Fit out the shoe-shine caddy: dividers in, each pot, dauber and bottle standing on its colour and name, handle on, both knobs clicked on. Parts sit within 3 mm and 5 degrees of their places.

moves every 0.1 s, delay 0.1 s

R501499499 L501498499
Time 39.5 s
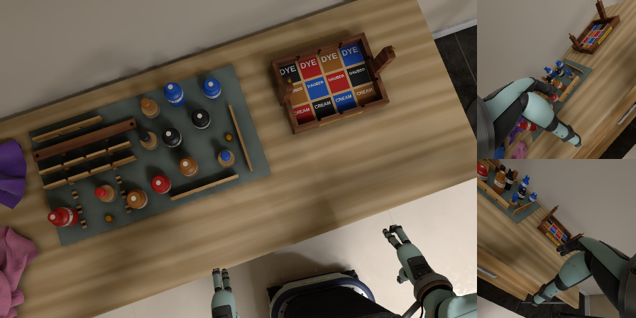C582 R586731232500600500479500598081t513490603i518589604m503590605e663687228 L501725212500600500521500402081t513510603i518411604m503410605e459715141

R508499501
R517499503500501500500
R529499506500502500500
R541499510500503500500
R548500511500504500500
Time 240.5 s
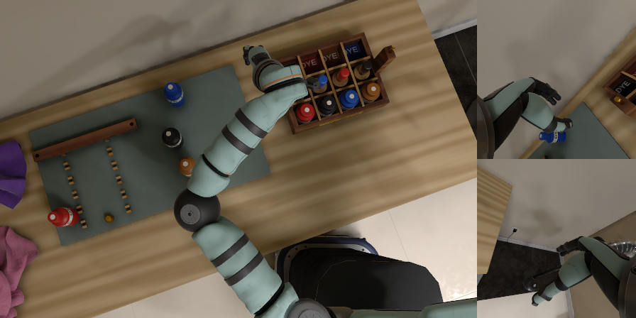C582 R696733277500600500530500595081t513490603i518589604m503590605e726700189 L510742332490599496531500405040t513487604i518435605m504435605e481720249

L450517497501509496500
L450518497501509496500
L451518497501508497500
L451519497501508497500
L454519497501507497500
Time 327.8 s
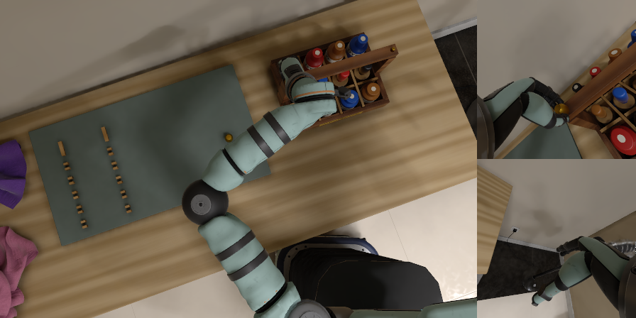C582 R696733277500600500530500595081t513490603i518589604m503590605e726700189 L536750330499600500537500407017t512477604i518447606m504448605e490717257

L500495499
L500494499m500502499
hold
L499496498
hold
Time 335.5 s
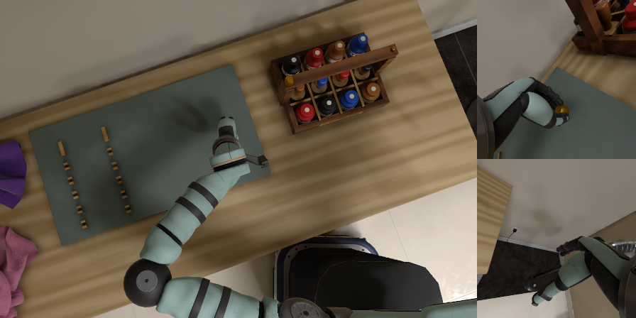C582 R696732277500600500530500595081t513490603i518589604m503590605e726700190 L500779303500600500517500402016t513476604i517448605m503447605e463718219

hold
hold
L500499499m500503499
hold
L505496500t501493498
L515493501
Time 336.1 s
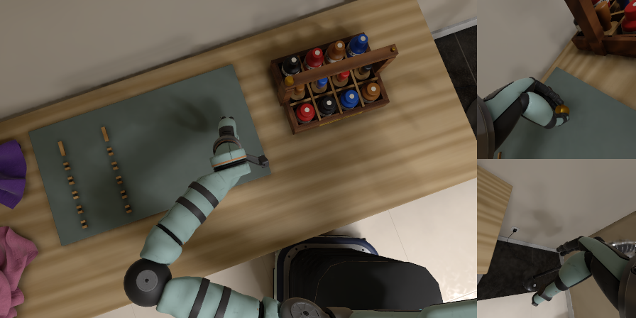C582 R696732277500600500530500595081t513490603i518589604m503590605e726700190 L501779303500600500517500402016t513476604i518448605m503448605e463718220

L527489502
L538484504501501500500
L545481505
L549480505
L551479506
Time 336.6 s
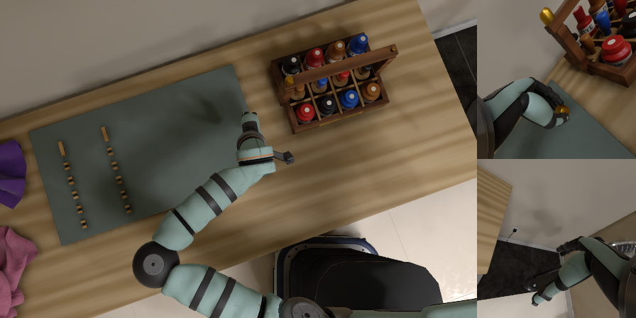C582 R696732277500600500531500595081t513490603i518589604m503590605e726700190 L519772305500600501517501401016t513476604i518448605m503448605e469724233

L550479506
L550480506500501500500
L549479506
L549479508
L548479510
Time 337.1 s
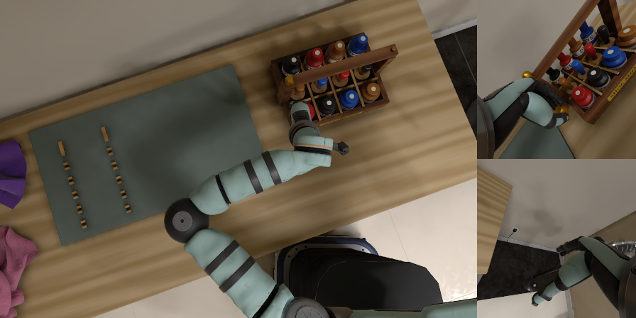C582 R696733277500600500531500595081t513490603i518589604m503590605e726700190 L547761310499600501516501401016t513476604i518448605m503448605e486724254

L547479513501501499500
L546479516
L544479519
L542479524
L539479529501501500500
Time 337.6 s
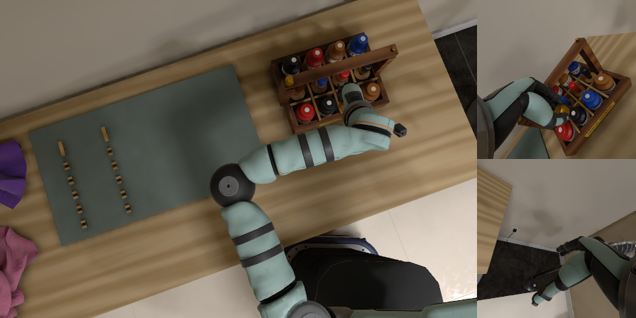C582 R696733277500600500531500595081t513490603i518589604m503590605e726700189 L573750319500600501515501401016t513476604i518448605m503448605e511719269

L534480534
L530481537
L528481540
L524482538
L520486533
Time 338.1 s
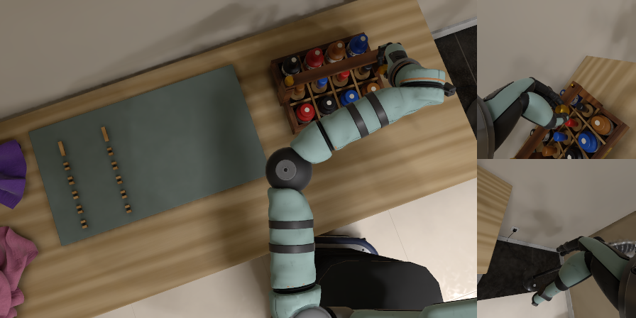C582 R696733277500600500531500595081t513490603i518589604m503590605e726700189 L592740339499600500515500401016t513476604i518448605m503448605e539713273

L514494524
L506505514
L500512507t500493499i500506498
L498514502
L498510500
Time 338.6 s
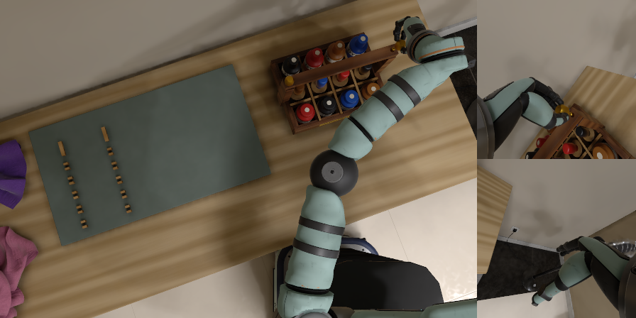C582 R696733277500600500530500595081t513490603i518589604m503590605e726700190 L598742349499600501515501401016t513476604i518448605m503448605e551713271

L498503499
hold
hold
L498499498
L498501498500500501500
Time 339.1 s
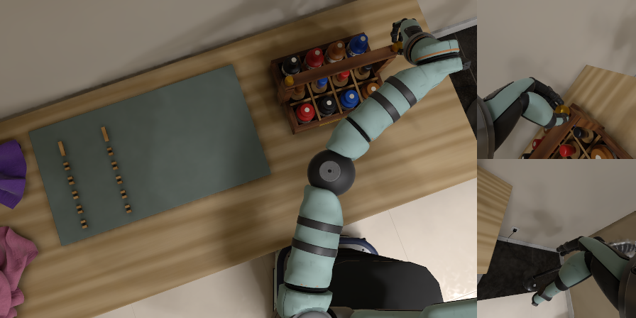C582 R696733277500600500531500595081t513490603i518589604m503590605e726700189 L598744349500600502514502401016t512477605i518449605m503448605e550713271

L497504499500500503500
L497505500500500504500
L498503499
L499501498
L498502498
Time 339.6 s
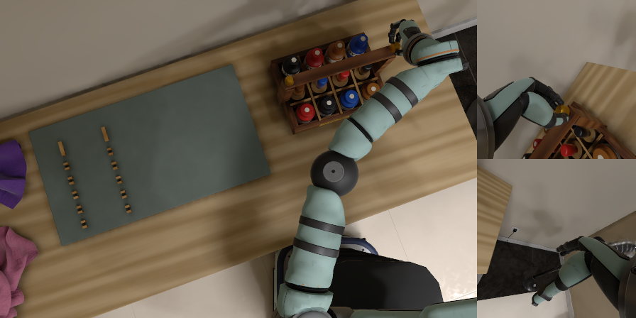C582 R697733277500600500530500595081t513490603i518589604m503590605e726700189 L598746350495600501514502401016t512477605i518449605m503448605e552714271

L498502498
L498502498
L499501498
hold
L498499498t501492498m501501500
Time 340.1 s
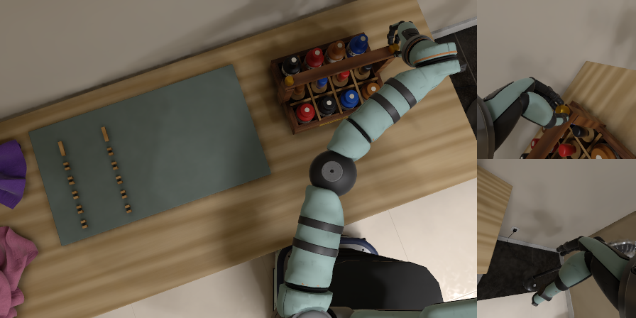C582 R696733277500600500530500595081t513490603i518589604m503590605e726700189 L598748350495600501514502401016t512477605i518449605m503448605e552715271

hold
L498498498
hold
hold
L498498498
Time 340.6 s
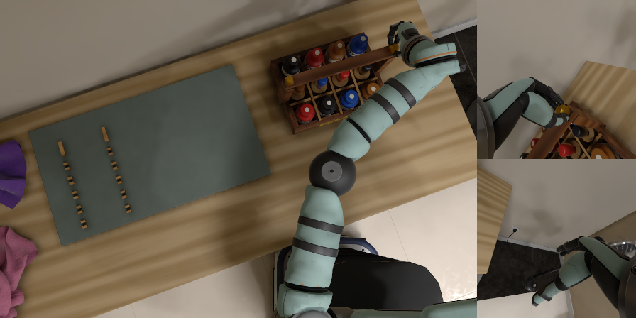C582 R696733277500600500531500595081t513490603i518589604m503590605e726700189 L597748350495600501514502401016t512476604i518449605m504447605e551715271

L497498497
hold
L498498498
hold
hold
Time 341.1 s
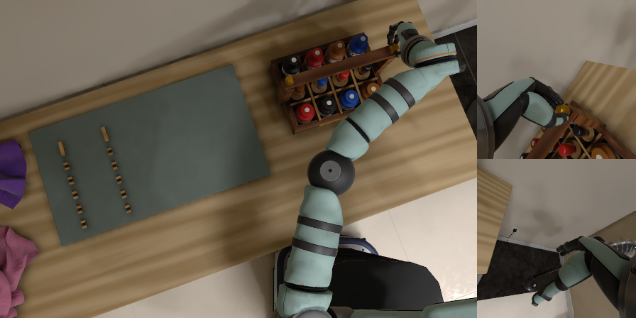C582 R697733277500600500531500595081t513490603i518589604m503590605e726700189 L597748349495600501514502401016t513476604i518448605m504447605e551715271

hold
Lt501494499i499504499
L498499498t500498500i500501500m500501500
Lt500501500i500499500m500499500
Lt500501500i500499500m500498500
